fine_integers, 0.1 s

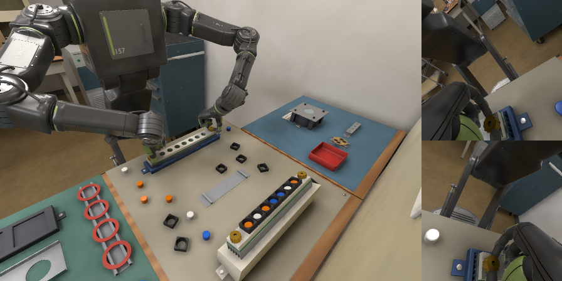R 349 -105 39, 0 0 -100, -93 38 -1, 9, tips 14 31 107, 18 65 108, 7 45 62, -10 42 56, -22 42 51. L 349 166 40, 0 -2 -100, 99 15 0, 11, tips 20 -29 107, 17 -65 109, 6 -45 63, -10 -43 56, -22 -41 51. Base. Camera 870 -289 520, -60 52 -61, 65 76 1
34889,-10533,3930,-17523,26065,-90,907,1396,3069,10665,1810,6450,10817,662,4503,6246,-992,4246,5607,-2183,4159,5060,34944,16637,4008,20430,23663,-244,1090,1976,-2911,10721,1729,-6533,10914,634,-4469,6309,-1019,-4269,5575,-2177,-4146,5110,0,0,0

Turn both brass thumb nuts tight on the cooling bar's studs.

34976,-10797,4037,-14953,27634,-73,0,2221,5467,9152,2268,4241,9308,664,4510,6245,-1022,4186,5638,-2129,4113,5080,35043,16575,4250,20469,23647,-252,1958,1819,-2202,10776,1627,-7180,10808,634,-4419,6609,-1019,-4119,5774,-2155,-4095,5313,1,-7,-5
